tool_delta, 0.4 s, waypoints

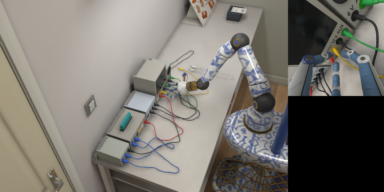R 54 1398 1415, -78 52 35, 48 85 -22, 28, tips 0 -21 147, 21 12 147, -17 11 146. Base. Camera 2287, -6 71 70, 100 8 0

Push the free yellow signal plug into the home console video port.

R499489483477500500497t500500500i496498499m500500500 B500500500
